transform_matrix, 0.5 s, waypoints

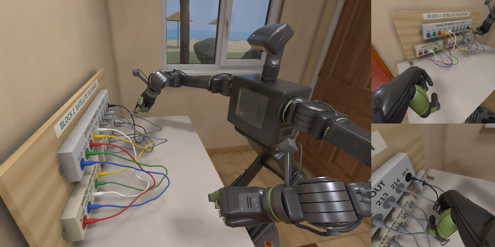R 531 -311 197, 60 11 -79, -21 -94 -28, 6, tips 18 32 106, 18 62 108, 6 43 74, -10 40 66, -22 39 59. L 446 298 190, -29 -50 -82, -87 49 0, 10, tips 17 -29 106, 17 -65 108, 6 -44 74, -10 -40 66, -22 -39 60. Base. Camera 707 537 574, -43 -78 -45, -88 46 3
right matrix: 0.773 -0.208 0.599 0.531 -0.335 -0.936 0.108 -0.311 0.538 -0.284 -0.794 0.197; gripper: 0.006; thumb: 0.018 0.032 0.106; index: 0.018 0.062 0.108; middle: 0.006 0.043 0.074; ring: -0.010 0.040 0.066; little: -0.022 0.039 0.059
left matrix: -0.402 -0.870 -0.286 0.446 -0.712 0.493 -0.499 0.298 0.575 0.003 -0.818 0.190; gripper: 0.010; thumb: 0.017 -0.029 0.106; index: 0.017 -0.065 0.108; middle: 0.006 -0.044 0.074; ring: -0.010 -0.040 0.066; little: -0.022 -0.039 0.060
base: 0.000 0.000 0.000

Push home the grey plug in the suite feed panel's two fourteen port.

right matrix: 0.765 -0.257 0.590 0.566 -0.384 -0.918 0.098 -0.317 0.517 -0.302 -0.801 0.144; gripper: 0.007; thumb: 0.018 0.031 0.107; index: 0.018 0.063 0.108; middle: 0.006 0.044 0.074; ring: -0.010 0.041 0.065
left matrix: -0.402 -0.870 -0.286 0.446 -0.712 0.493 -0.500 0.298 0.575 0.002 -0.818 0.190
